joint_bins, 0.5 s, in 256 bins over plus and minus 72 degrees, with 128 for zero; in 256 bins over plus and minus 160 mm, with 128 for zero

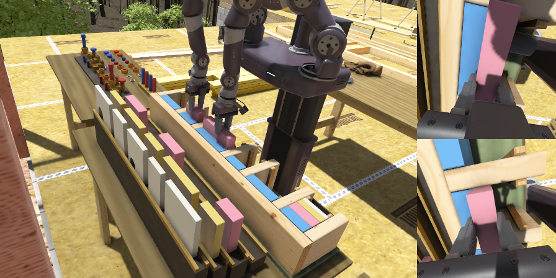R joints 12 30 65 100 0 -15 -102, 257 -233 202, 0 0 -100, -100 0 0, 36. L joints -47 42 45 95 4 -3 -47, 259 -24 203, 1 0 -100, -100 0 -1, 35. Torso joints 964. Base. Camera 930 782 841, -50 -67 -55, -83 55 10

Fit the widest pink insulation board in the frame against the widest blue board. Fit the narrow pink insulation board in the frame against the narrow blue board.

128 138 130 119 128 126 128 82 128 137 129 121 126 126 130 82 128 128 128 128
